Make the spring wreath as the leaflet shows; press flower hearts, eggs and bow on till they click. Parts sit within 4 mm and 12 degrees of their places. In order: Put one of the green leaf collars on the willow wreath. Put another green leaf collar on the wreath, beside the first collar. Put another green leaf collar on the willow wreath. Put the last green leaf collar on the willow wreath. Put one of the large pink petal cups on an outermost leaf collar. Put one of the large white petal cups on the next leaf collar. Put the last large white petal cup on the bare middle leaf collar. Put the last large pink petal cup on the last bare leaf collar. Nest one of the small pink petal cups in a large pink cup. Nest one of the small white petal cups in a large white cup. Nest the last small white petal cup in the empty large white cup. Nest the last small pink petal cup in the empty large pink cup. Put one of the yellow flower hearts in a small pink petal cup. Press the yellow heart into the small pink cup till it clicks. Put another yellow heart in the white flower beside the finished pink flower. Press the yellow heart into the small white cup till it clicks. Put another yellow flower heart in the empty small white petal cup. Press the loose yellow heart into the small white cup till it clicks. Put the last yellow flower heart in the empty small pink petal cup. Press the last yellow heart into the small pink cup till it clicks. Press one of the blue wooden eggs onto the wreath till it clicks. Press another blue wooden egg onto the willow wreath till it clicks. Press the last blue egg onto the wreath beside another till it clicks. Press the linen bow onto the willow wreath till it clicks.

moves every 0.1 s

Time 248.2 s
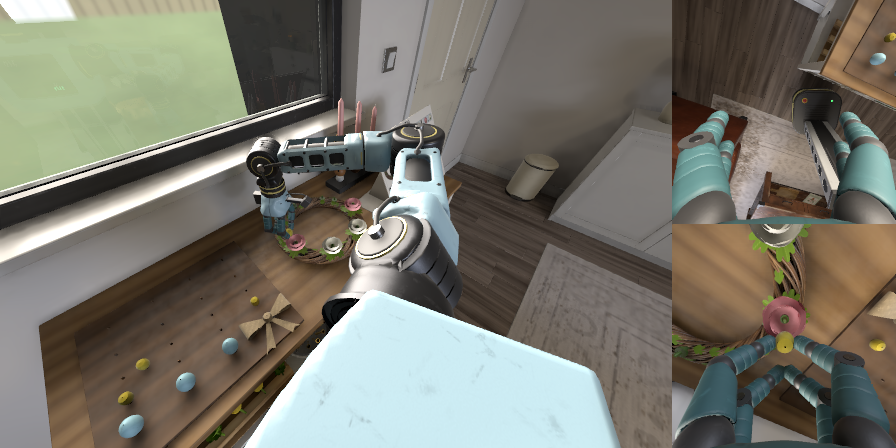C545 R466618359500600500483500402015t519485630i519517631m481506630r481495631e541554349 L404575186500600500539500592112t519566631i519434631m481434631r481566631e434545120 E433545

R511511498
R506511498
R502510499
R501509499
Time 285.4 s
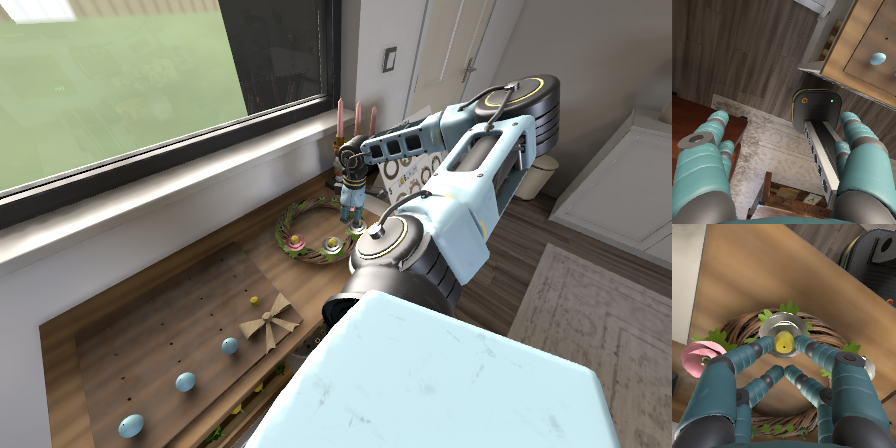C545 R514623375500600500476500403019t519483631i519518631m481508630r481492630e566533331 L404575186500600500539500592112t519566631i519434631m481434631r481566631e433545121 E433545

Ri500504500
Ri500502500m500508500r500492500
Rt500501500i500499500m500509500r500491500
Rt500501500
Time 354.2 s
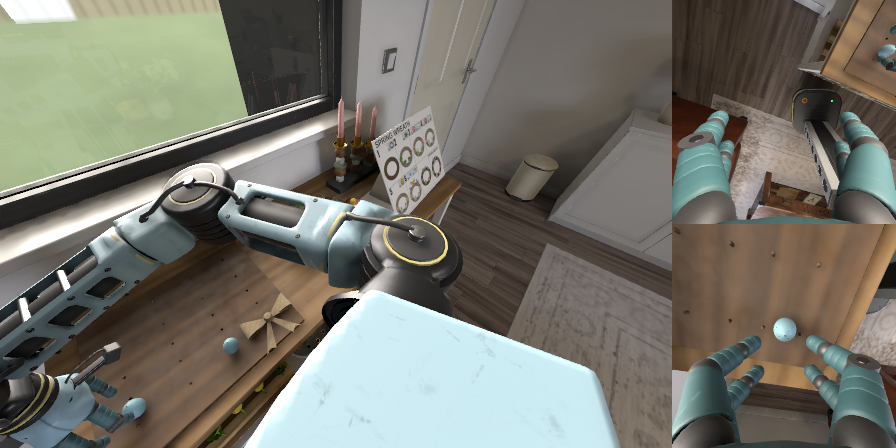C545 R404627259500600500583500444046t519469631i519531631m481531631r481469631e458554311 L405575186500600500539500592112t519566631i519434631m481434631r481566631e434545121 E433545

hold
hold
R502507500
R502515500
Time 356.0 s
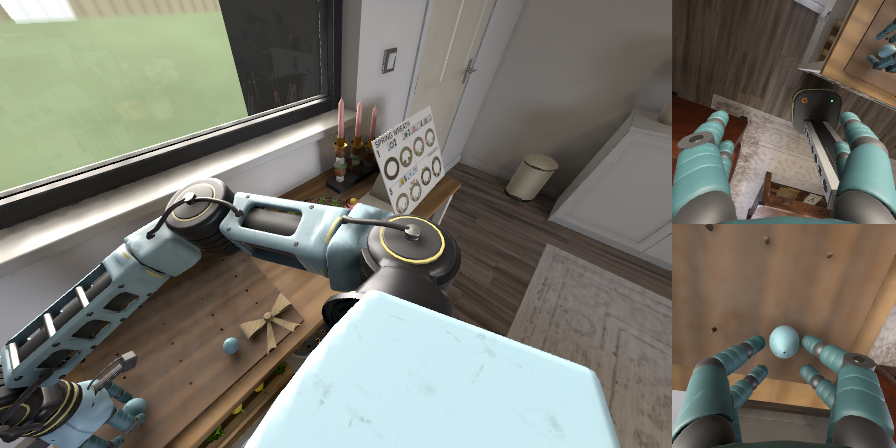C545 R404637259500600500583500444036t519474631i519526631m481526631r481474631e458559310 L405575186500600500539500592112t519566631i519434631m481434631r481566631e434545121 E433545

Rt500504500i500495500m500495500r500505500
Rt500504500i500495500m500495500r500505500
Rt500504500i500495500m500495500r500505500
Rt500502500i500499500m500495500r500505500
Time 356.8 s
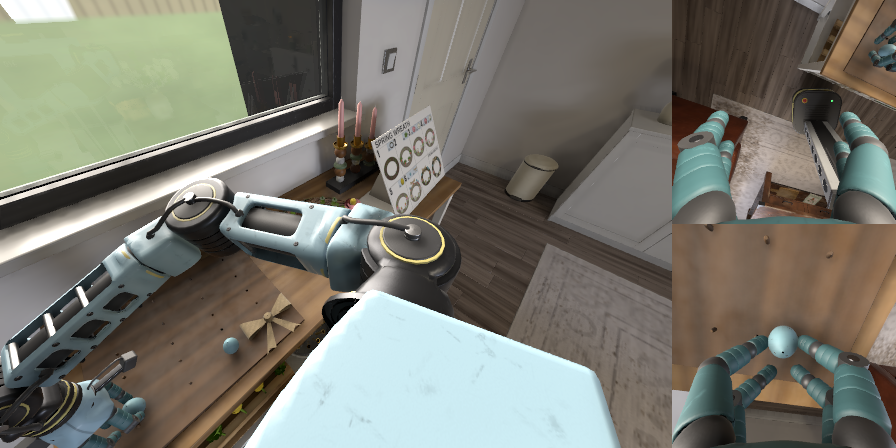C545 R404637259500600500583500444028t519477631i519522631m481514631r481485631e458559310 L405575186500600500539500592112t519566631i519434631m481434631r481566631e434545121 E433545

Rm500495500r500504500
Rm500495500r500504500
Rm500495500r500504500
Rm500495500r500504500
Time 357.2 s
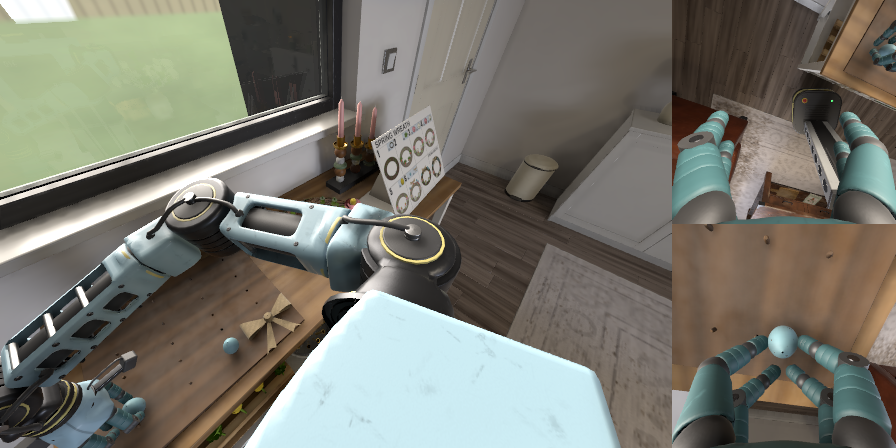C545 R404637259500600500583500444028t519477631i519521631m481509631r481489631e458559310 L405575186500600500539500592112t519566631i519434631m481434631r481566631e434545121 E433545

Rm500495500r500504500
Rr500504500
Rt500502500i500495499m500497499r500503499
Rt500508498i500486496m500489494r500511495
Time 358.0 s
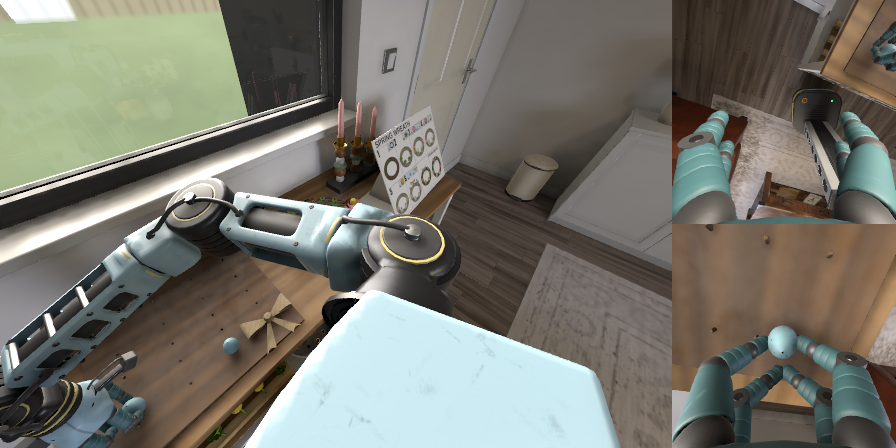C545 R404637259500600500583500444023t519479630i519519631m481504630r481493630e458559310 L405575186500600500539500592112t519566631i519434631m481434631r481566631e434545121 E433545

R502473501
R501464501
R501463501
R501469500
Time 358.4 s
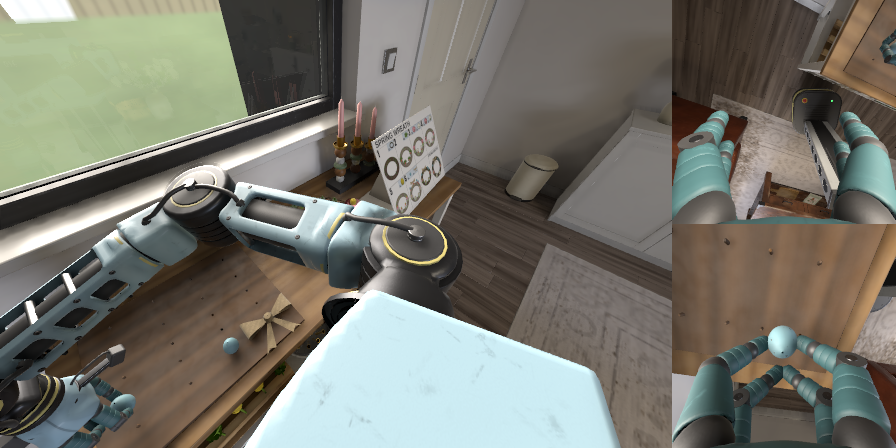C545 R404627259499600500583501444023t519479630i519519631m481504630r481493630e458555312 L405575186500600500539500592112t519566631i519434631m481434631r481566631e434545121 E433545

R502480500
hold
hold
hold
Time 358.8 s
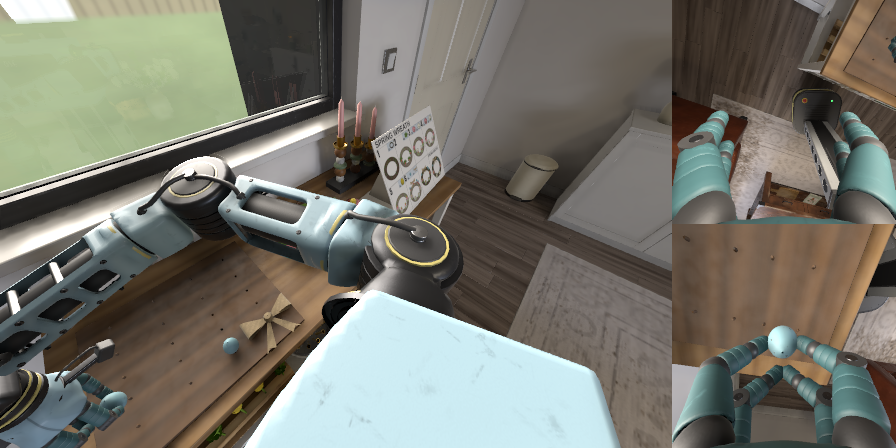C545 R405623259500600500583500444023t519479630i519519631m481504630r481493630e459552312 L405575186500600500539500592112t519566631i519434631m481434631r481566631e434545121 E433545

hold
R507496510
R514493520500499500500
R524488537
R532485549500498500500
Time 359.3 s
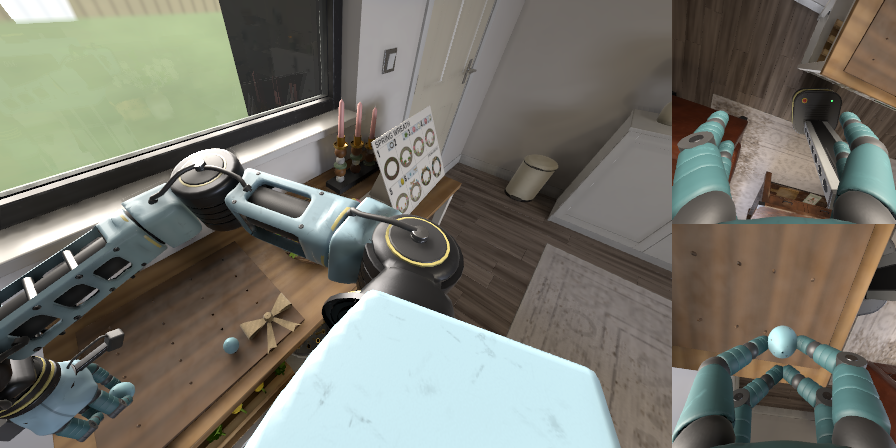C545 R408621264499600500583501444023t519479630i519519631m481504630r481493630e461551318 L405575187500600500539500592112t519566631i519434631m481434631r481566631e435545121 E433545

R537482558500498499500e538484551
R540481561500497499500
R541481562500497499500
R541482563500497499500
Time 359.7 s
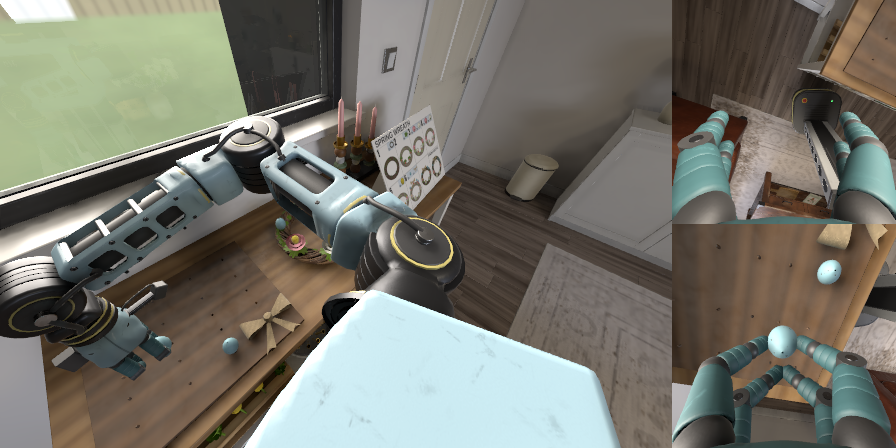C545 R419615282499600500585501447023t519479630i519519631m481504630r481493630e475546334 L405575186500600500539500592112t519566631i519434631m481434631r481566631e434545121 E433545

R542486564500497499500
R542491565500497499500
R543496565501497499500
R543500565501497499500
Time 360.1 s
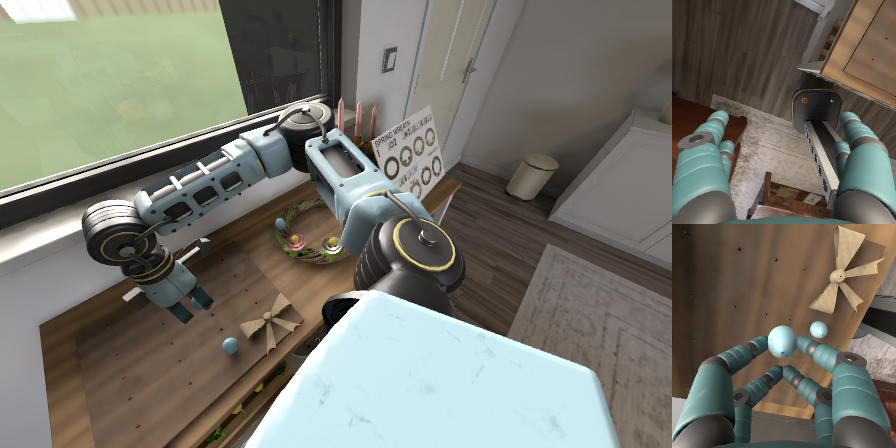C545 R430612300499600499586501449023t519479630i519519631m481504630r481493630e494546347 L405575186500600500539500592112t519566631i519434631m481434631r481566631e434545121 E433545

R543503564
R542504564500497499500
R542504564
R543503565501497499500
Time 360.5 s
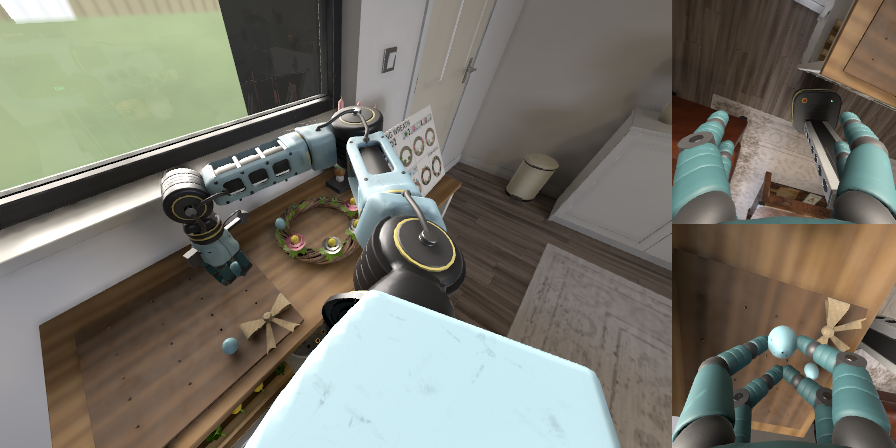C545 R444612322499600499588501452023t519479630i519519631m481504630r481493630e515549352 L405575186500600500539500592112t519566631i519434631m481434631r481566631e434545120 E433545

R543503565501497499500
R543503565501497499500
R543504565501497499500
R543504565
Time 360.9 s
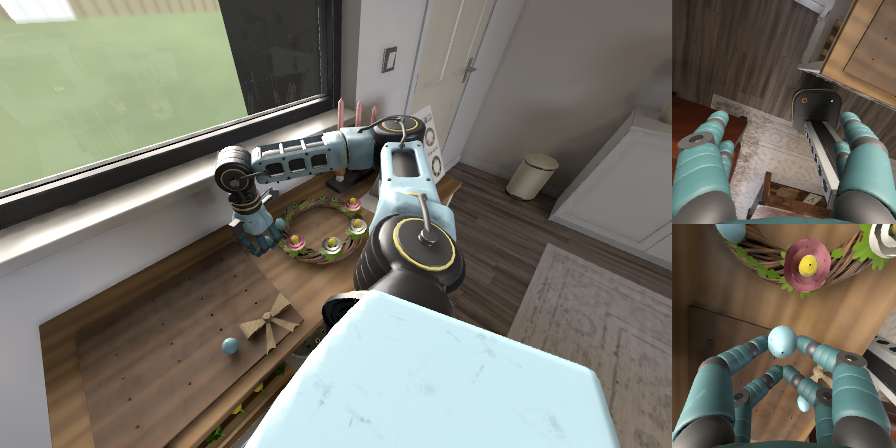C545 R457613342499600499589501455023t519479630i519519631m481504630r481493630e534553351 L404575186500600500539500592112t519566631i519434631m481434631r481566631e434545120 E433545

R542503565501497499500
R542502565
R542502564501497499500
R543503564501497499500
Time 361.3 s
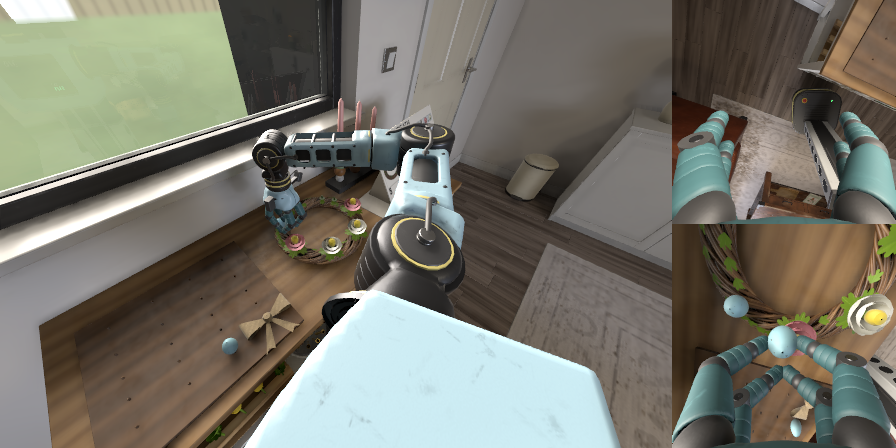C545 R468614360499600499590500457023t519479630i519519631m481504630r481493630e545555348 L404575186500600500539500592112t519566631i519434631m481434631r481566631e434545120 E433545

R543503564501497499500e517506493 Le499499500
R543502565
R543502565501498500500
R542502563501497500500
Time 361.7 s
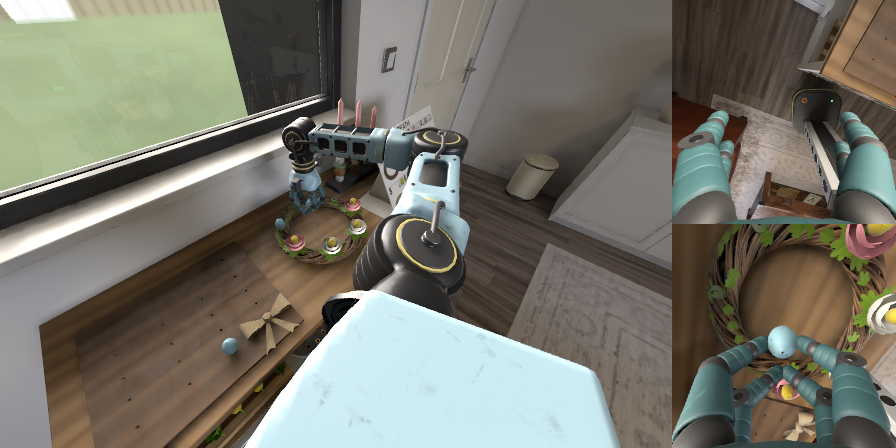C545 R483616383500600499592500460023t519479630i519519631m481504630r481493630e550556346 L404575186500600500539500592112t519566631i519434631m481434631r481566631e434545120 E433545

R539502558
R535501552
R527501540502499499500
R520500529
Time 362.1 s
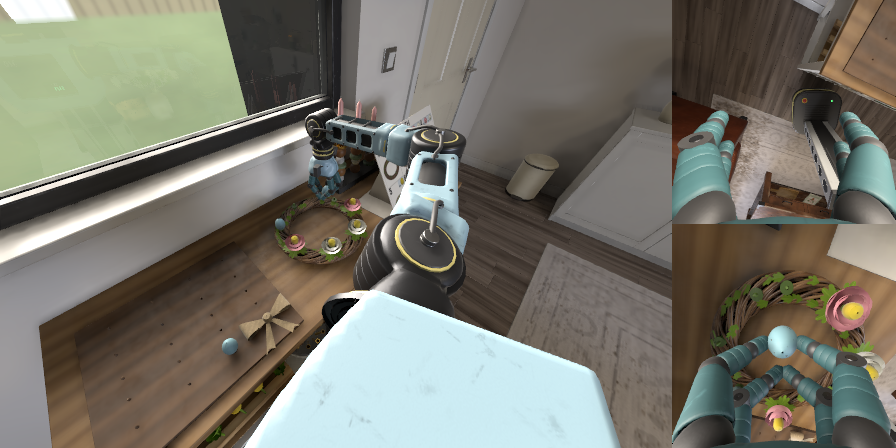C545 R494616400499600499592500462023t519479630i519519631m481504630r481493630e548556347 L404575186500600500539500592112t519566631i519434631m481434631r481566631e434545120 E433545

R512500517
hold
hold
hold
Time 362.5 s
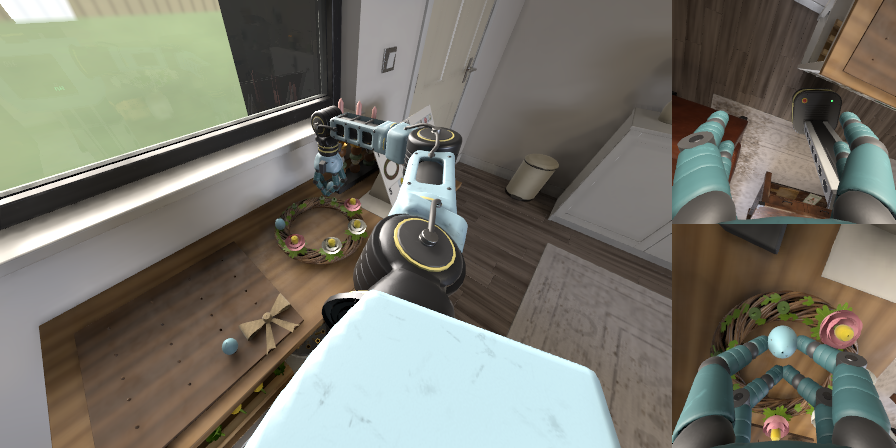C545 R497617405500600500593500462023t519479630i519519631m481504630r481493630e547555347 L404575186500600500539500592112t519566631i519434631m481434631r481566631e434545120 E433545

hold
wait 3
R500498497
hold
hold
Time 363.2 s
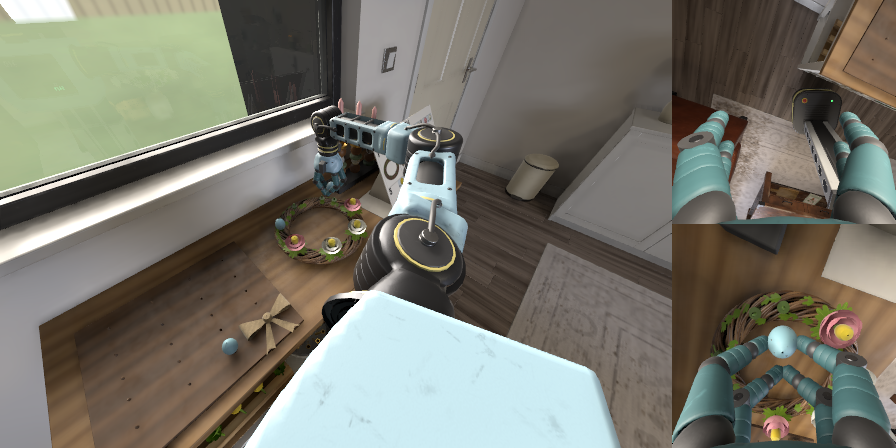C545 R497616404500600500593500462023t519479630i519519631m481504630r481493630e547555347 L404575186500600500539500592112t519566631i519434631m481434631r481566631e434545120 E433545

hold
hold
R505507508
R508515517
R509523519
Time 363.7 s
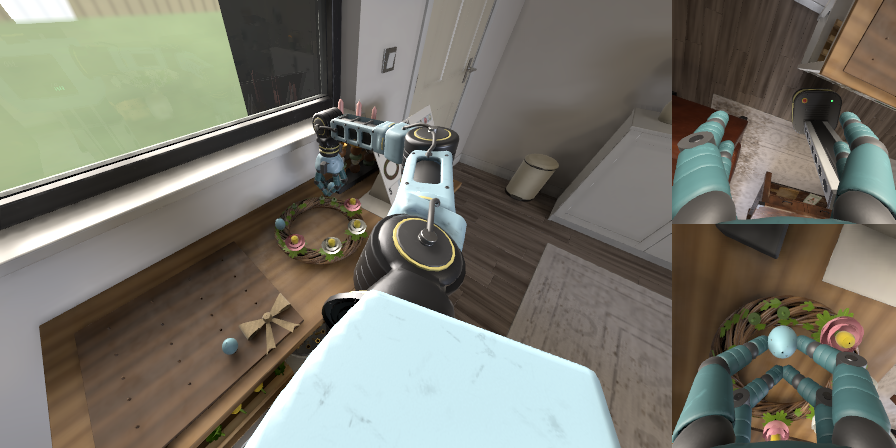C545 R498619407500600500593500462023t519479630i519519631m481504630r481493630e546555348 L404575186500600500539500592112t519566631i519434631m481434631r481566631e434545121 E433545

R507525514
R504521507
R503516502
R501512500
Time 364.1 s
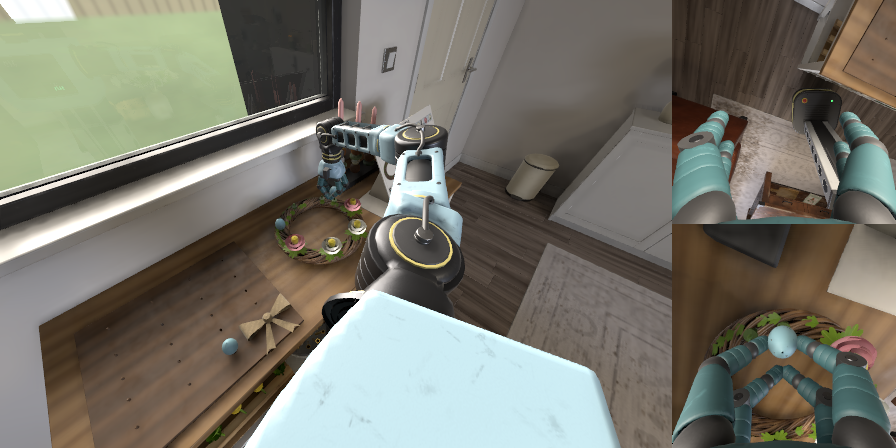C545 R499626410500600500593500462023t519479630i519519631m481504630r481493630e543555349 L404575186500600500539500592112t519566631i519434631m481434631r481566631e434545120 E433545

R501510499
hold
R501503499
hold
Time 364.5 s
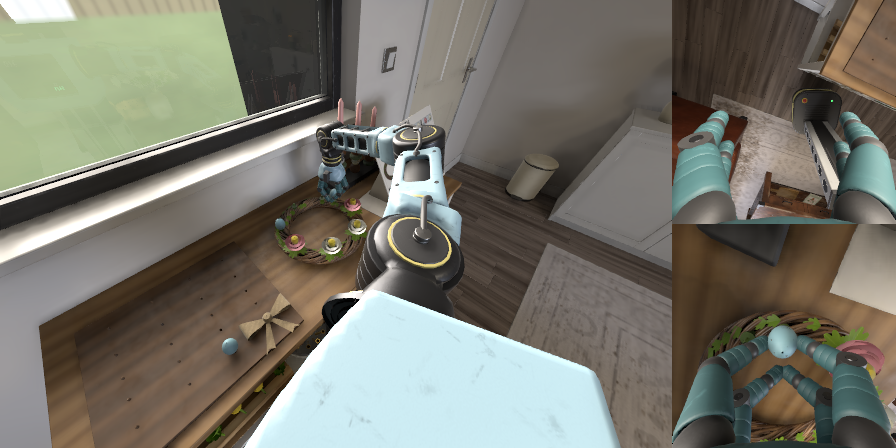C545 R499628410500600500593500462023t519479630i519519631m481504630r481493630e542556349 L404575186500600500539500592112t519566631i519434631m481434631r481566631e434545120 E433545

hold
hold
R501501499t500521492i500468482m500471480r500529481
R500504499t500524490i500463478m500467475r500533476
R500507499t500524489i500463477
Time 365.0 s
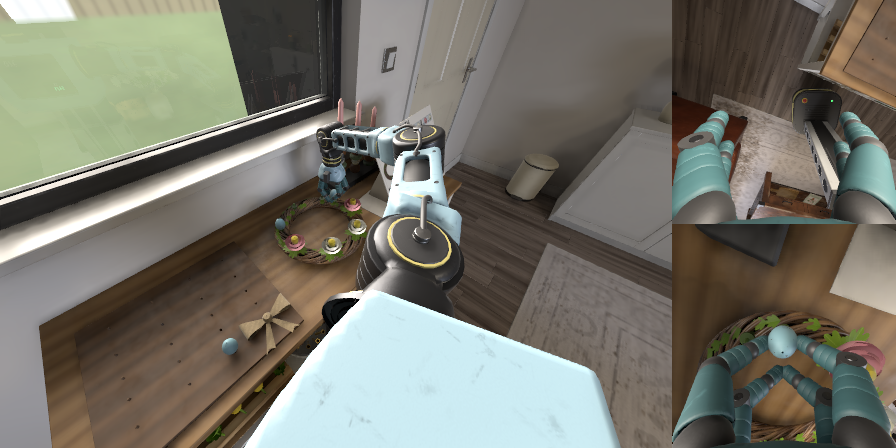C545 R499629410500600500593500462022t519480630i519518631m481503630r481494630e542556349 L404575186500600500539500592112t519566631i519434631m481434631r481566631e434545120 E433545

R500509499r500533475
R500509499i500463477
R501511499
hold
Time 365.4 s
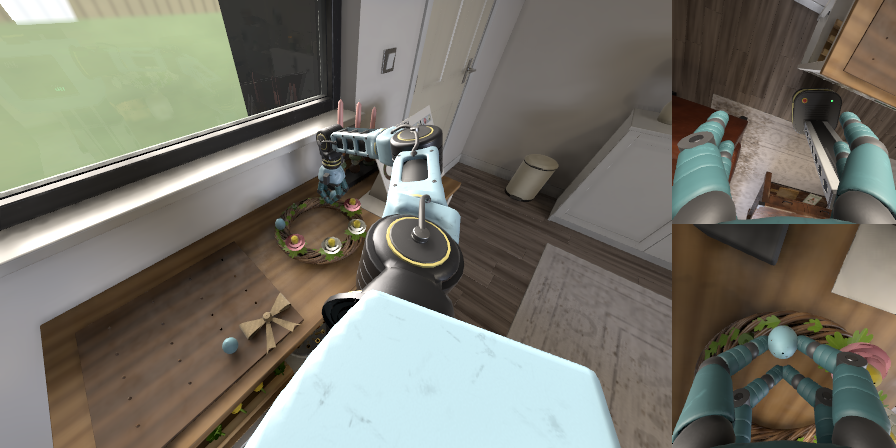C545 R499630411500600501593500462022t519480630i519518630m481503630r481494630e541556350 L404575187500600500539500592112t519566631i519434631m481434631r481566631e434545121 E433545

R501509500
R501504500
R501499500
R501496500
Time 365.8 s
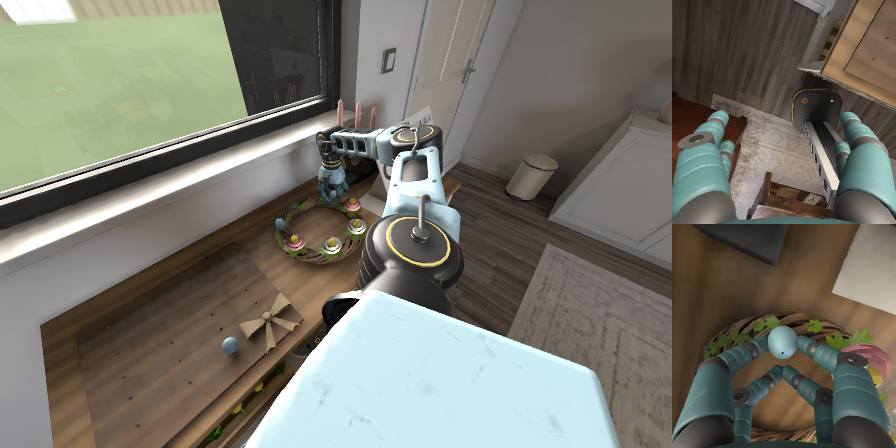C545 R499630411500600501593500462022t519480629i519518630m481503630r481494630e541556350 L404575187500600500539500592112t519566631i519434631m481434631r481566631e434545121 E433545

R500494499
R500494499
hold
hold
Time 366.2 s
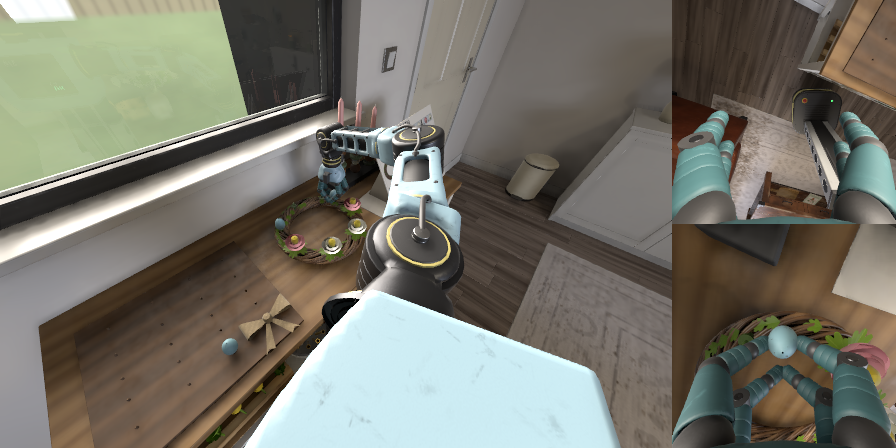C545 R499629410500600500593500462022t519480629i519518630m481503630r481494630e542556349 L404575186500600500539500592112t519566631i519434631m481434631r481566631e434545120 E433545

hold
hold
hold
R501500499t500513496i500480492m500482489r500518490
R501502499t500499500i500499500m500501500r500501500
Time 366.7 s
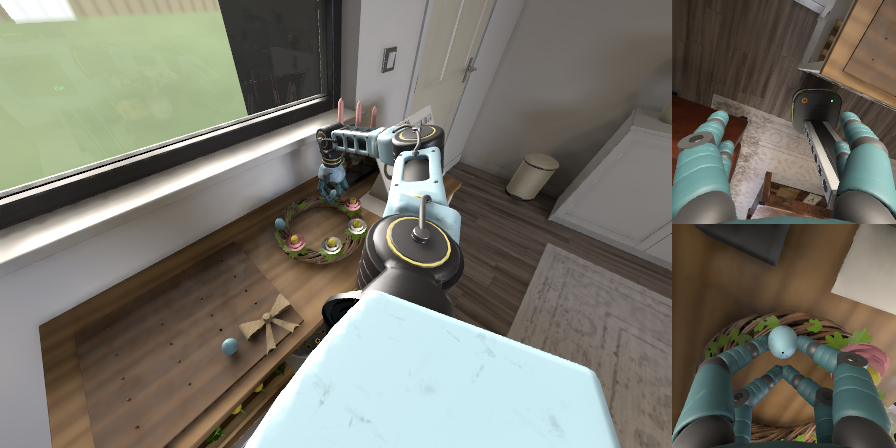C545 R499629410500600500593500462023t519480630i519519630m481504630r481493630e542556349 L404575186500600500539500592112t519566631i519434631m481434631r481566631e434545120 E433545

Rt500498500i500502500m500502500r500498500
Rt500496500i500504500m500504500r500496500
R500500499t500489501i500511500m500515500r500484500
R500496499t500484501i500514500m500524500r500479500
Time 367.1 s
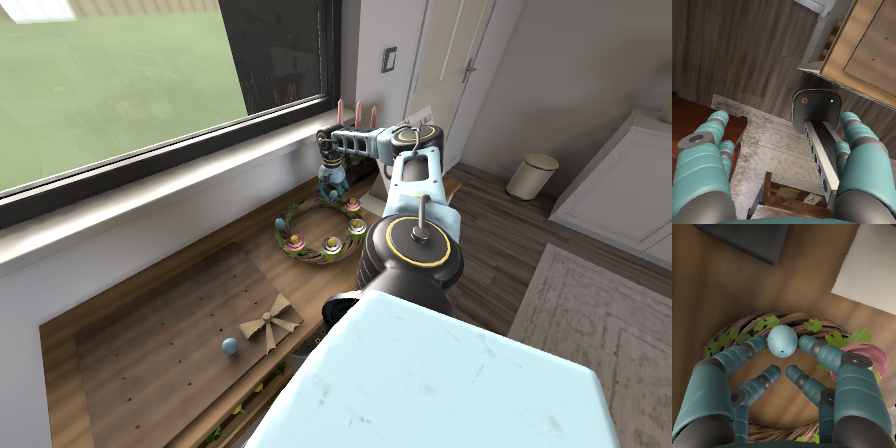C545 R499630410500600500593500462037t519472630i519525631m481513631r481485631e542556349 L404575186500600500539500592112t519566631i519434631m481434631r481566631e434545120 E433545

R501486499t500490501i500509501r500481501
R500473497t499499500i500503500m500514500r500488500
R498458492500502500500t499505500
R493448483500505500500
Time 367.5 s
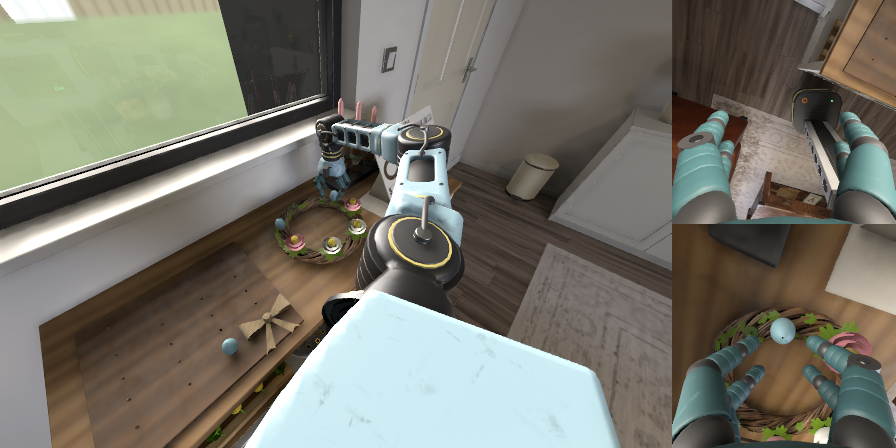C545 R499621409500600500592500461047t518468631i519531631m481530631r481470631e544555348 L404575186500600500539500592112t519566631i519434631m481434631r481566631e434545120 E433545

R484454466500509500500t500502500e518502492
R477467450500511500500e520505491
R471483438499513500500e517508491
R468493432499513500500
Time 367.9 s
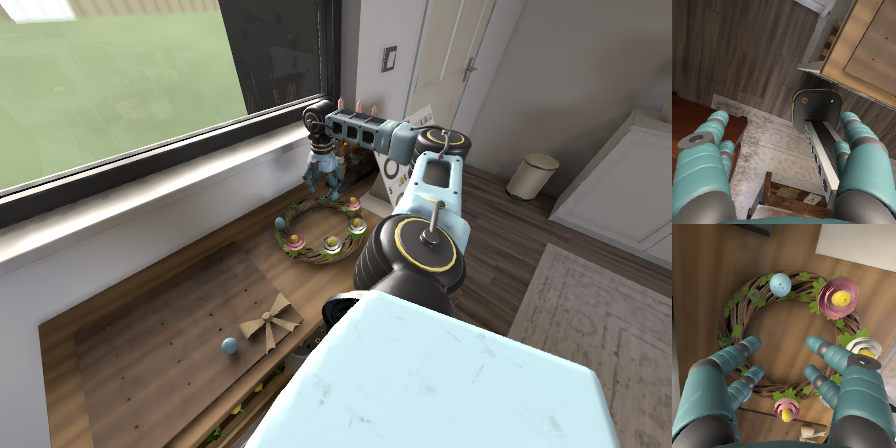C545 R491611395500600501587501451046t518469631i519531631m481530631r481469631e550556346 L404574186500600500539500592112t519566631i519434631m481434631r481566631e434545121 E433545

R467499430499513500500
R467502429499513500500
R467503429499514500500
R467503428498514501500
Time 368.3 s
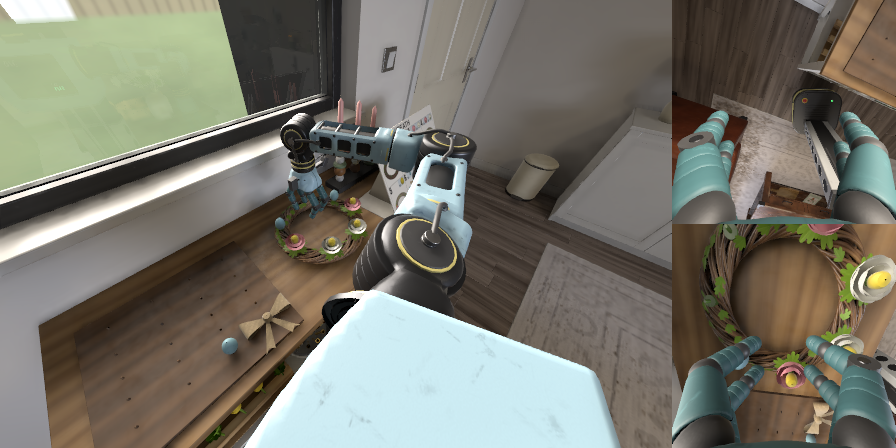C545 R481611373500600502579501439046t518469631i519531631m481530631r481469631e552557345 L404574186500600500539500592112t519566631i519434631m481434631r481566631e434545121 E433545

R466502428498514501500
R467502428498513501500
R467503429498513500500
R467504429499513500500
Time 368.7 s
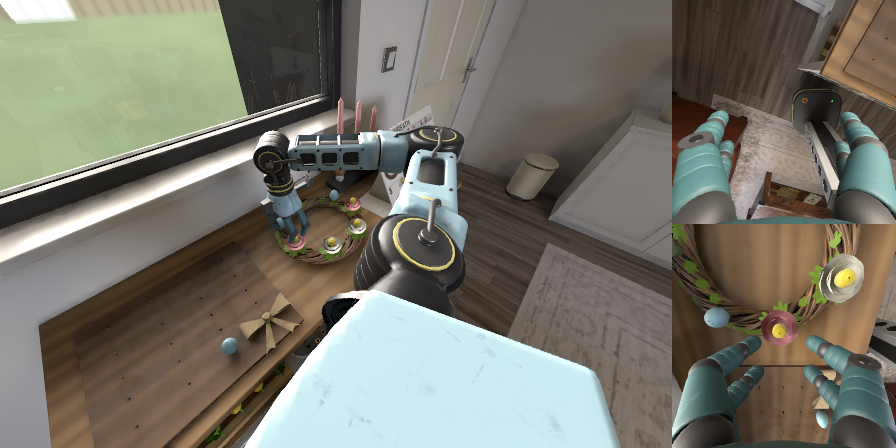C545 R470612351500600501569501428046t518469631i519531631m481530631r481469631e547555347 L404574186500600500539500592112t519566631i519434631m481434631r481566631e434545121 E433545

R467507429499513500500
R467509429499513501500e454489513 Le500500501
R467512430498513501500
R468514430499514501500
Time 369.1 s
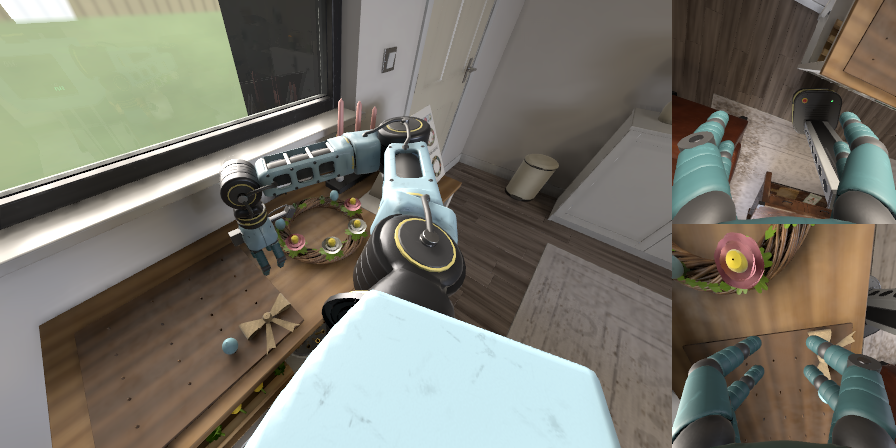C545 R459615330500600501558501419046t518469631i519531631m481530631r481469631e534553351 L404575186500600500539500592112t519566631i519434631m481434631r481566631e434546121 E433545

R468516431499514500500
R469518430499514500500
R468519431498513501500e427493493
R469519432498513501500e426496486
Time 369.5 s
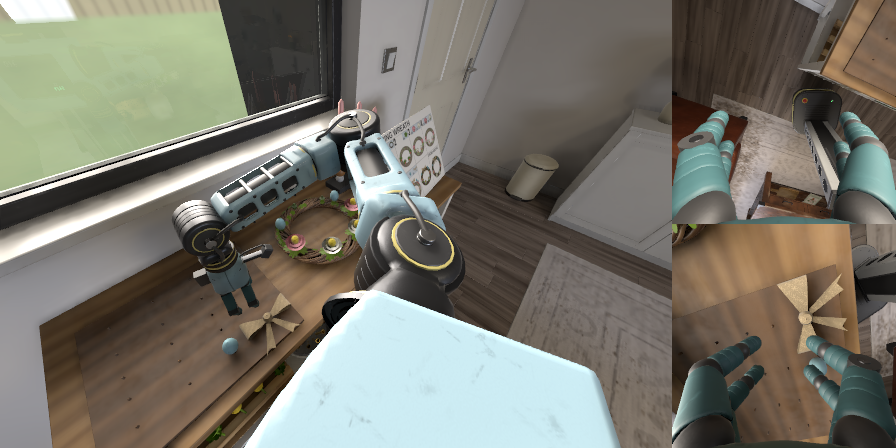C545 R449621309501600501546501411046t518469631i519531631m481530631r481469631e512550352 L404575186500600500539500592112t519566631i519434631m481434631r481566631e434546121 E433545

R471518437498512501500
R475516443499510501500
R481512455
R487509467
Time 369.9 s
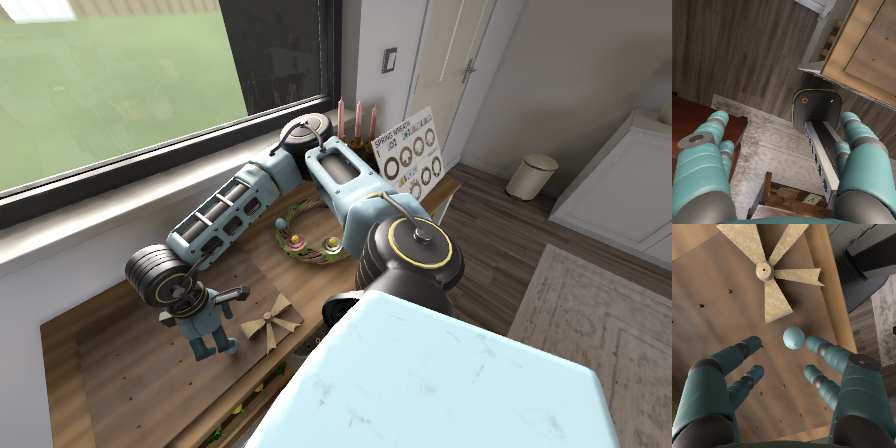C545 R441626292501600501536501407046t518469631i519531631m481530631r481469631e492550346 L405575186500600500539500592112t519566631i519434631m481434631r481566631e434546121 E433545

R492505481
hold
hold
R501500499
hold
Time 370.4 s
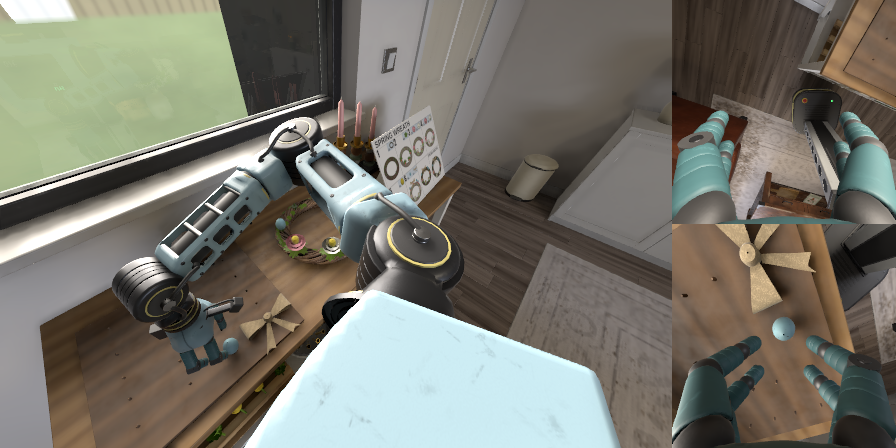C545 R439627288500600500536500407046t518469631i519531631m481530631r481469631e488551344 L405575186500600500539500592112t519566631i519434631m481434631r481566631e434546121 E433545

hold
hold
hold
R502500501
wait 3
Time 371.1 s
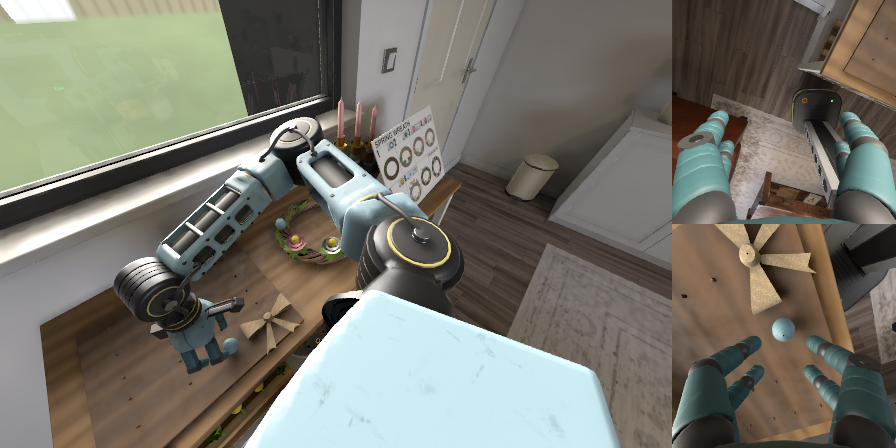C545 R439627289500600500536500407046t518469631i519531631m481530631r481469631e488551344 L405575186500600500539500592112t519566631i519434631m481434631r481566631e434546121 E433545

R501500501500501500500
hold
hold
R501507500
R501514500
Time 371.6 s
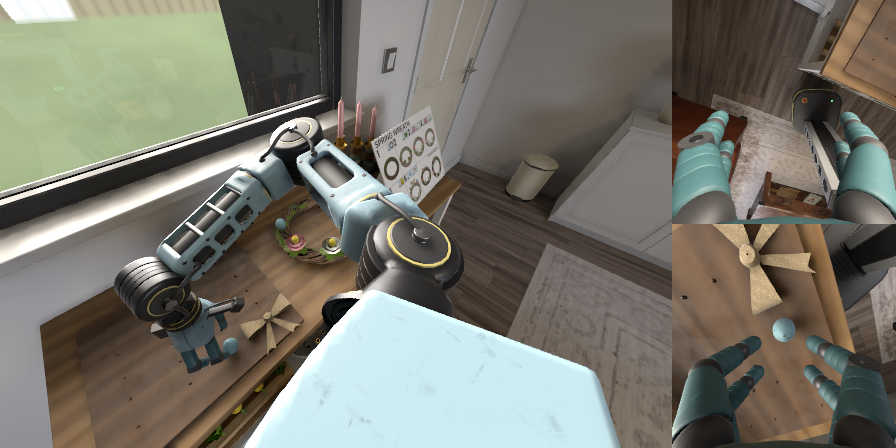C545 R439628289500600500535500406046t518469631i519531631m481530631r481469631e488552344 L405575186500600500539500592112t519566631i519434631m481434631r481566631e434546121 E433545

R501522500
R501524500
R501522500
R501516500
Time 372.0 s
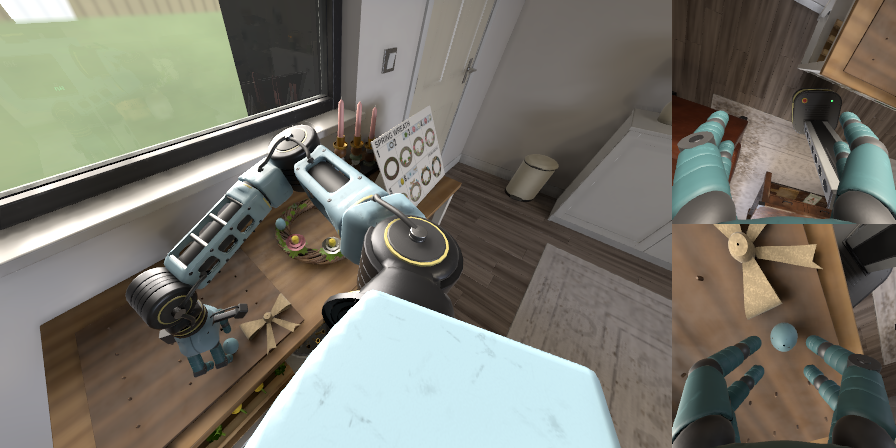C545 R439635289500600500535500406046t518469631i519531631m481530631r481469631e487555343 L405575186500600500539500592112t519566631i519434631m481434631r481566631e434546121 E433545

R501510500
hold
hold
hold
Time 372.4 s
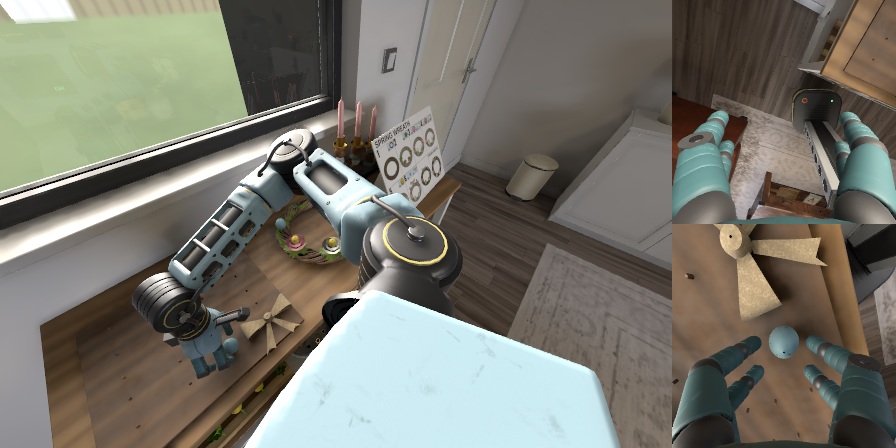C545 R439637289500600500535500406046t518469631i519531631m481530631r481469631e486556343 L405575186500600500539500592112t519566631i519434631m481434631r481566631e434546121 E433545

hold
Rt500505500i500495500m500495500r500505500
hold
hold
Rt500505500i500495500m500495500r500505500
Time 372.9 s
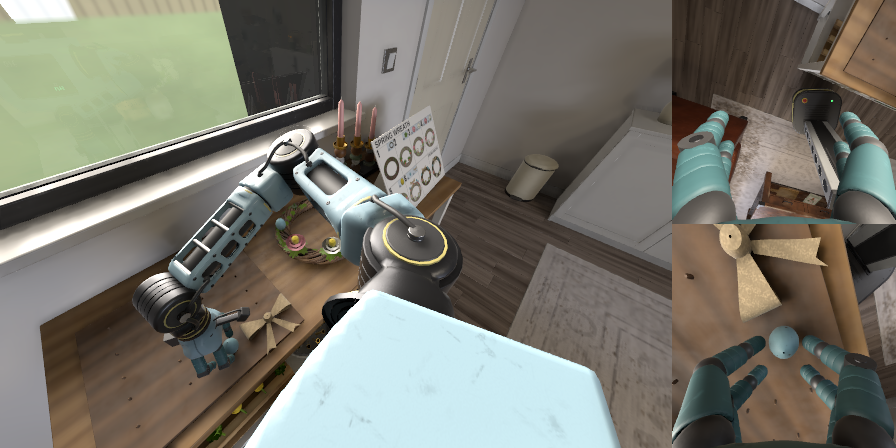C545 R439637289500600500535500406037t518474631i519527631m481526631r481473631e486556343 L405575186500600500539500592112t519566631i519434631m481434631r481566631e434546121 E433545

Rt500505500i500495500m500496500r500505500
Rm500496500r500505500
Rt500505500i500496500m500496500r500505500
Rt500505500i500496500m500496500r500505500
